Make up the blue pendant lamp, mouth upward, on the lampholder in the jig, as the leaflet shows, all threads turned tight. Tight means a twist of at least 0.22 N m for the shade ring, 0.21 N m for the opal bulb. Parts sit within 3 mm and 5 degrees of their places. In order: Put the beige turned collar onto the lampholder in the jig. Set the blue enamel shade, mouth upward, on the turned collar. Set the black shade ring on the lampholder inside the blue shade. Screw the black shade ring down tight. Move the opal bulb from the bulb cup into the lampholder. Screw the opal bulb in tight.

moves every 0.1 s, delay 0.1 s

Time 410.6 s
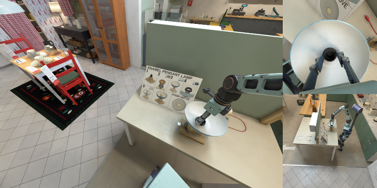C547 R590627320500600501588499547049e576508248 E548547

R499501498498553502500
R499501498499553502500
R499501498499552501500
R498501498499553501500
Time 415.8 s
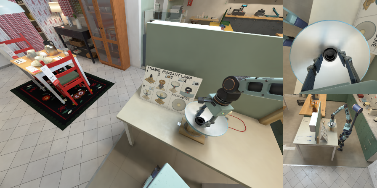C547 R590627319500600500481500598061e588513244 E548547

R500500500501447499500
R500500500501451500500
R500500500500469500500
R500500500500490500500
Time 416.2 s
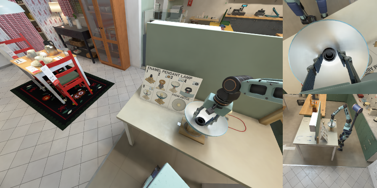C547 R590627319500600500417500556061e597518241 E548547

hold
hold
R500500500500500500478
hold
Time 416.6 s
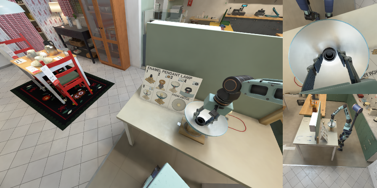C547 R590627319500600500412500548061e598519241 E548547

hold
hold
hold
hold
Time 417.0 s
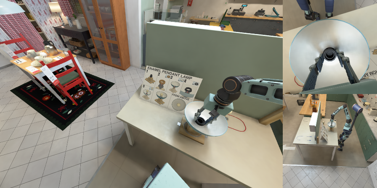C547 R591627319500600500412500548050e598519241 E548547

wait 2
R498500500500504501500
R498501501500523501500
R498501501500543501500
R498501501499552501500
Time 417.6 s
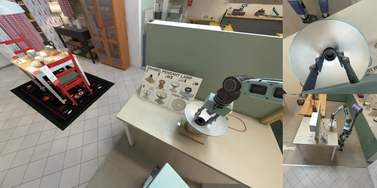C547 R591627319500600500426500567050e596518242 E548547

R498501500499553501500
R499501500499554500500
R499501500499554500500e482492507
R499501500499553501500
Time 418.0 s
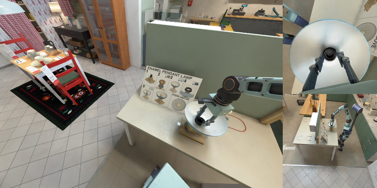C547 R591627319500600500497500600050e587512245 E548547

R499501500499554501500
R499501500499553500500
R499501500498552501500
R499501499498552501500
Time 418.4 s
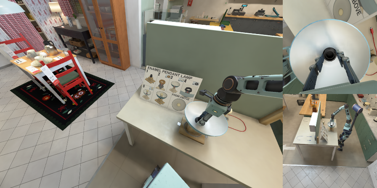C547 R590627320500600501571499571050e579509247 E548547

R499501499499553501500
R499501499499553501500
R499501499499553502500
R499501499499553502500
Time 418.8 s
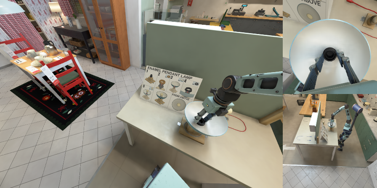C547 R590627320501600501600499498050e573507250 E548547

R499501499499553502500e495500504
R499501499499552501500
R499501499499553501500
R498501499500553501500
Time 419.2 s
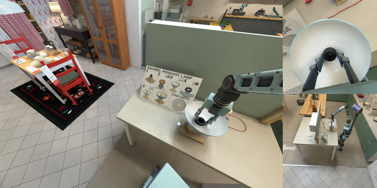C547 R591627320501600500568500426050e569506252 E548547

R498501499500553501500
R498501499500553501500
R498501499500553501500
R498501500500552501500
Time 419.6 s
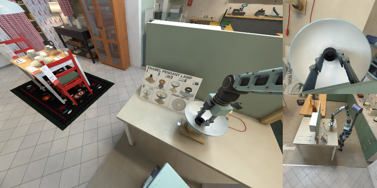C547 R590627319501600500493500400050e565506254 E548547

R498501500500553501500
R499501500500553501500
R499502500500552501500e498500503
R499502500499553501500
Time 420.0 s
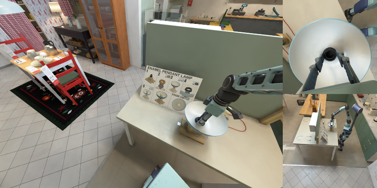C547 R590627319500600500423500436050e562505255 E548547

R499502500499550501500
R499501500500530501500
R499501500500510501500
hold
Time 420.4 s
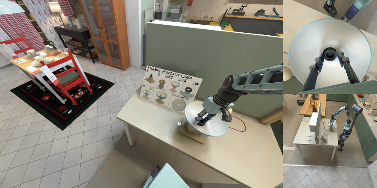C547 R590627319500600500401500488050e560505256 E548547

hold
R500501501500500501511
hold
hold
R500500500
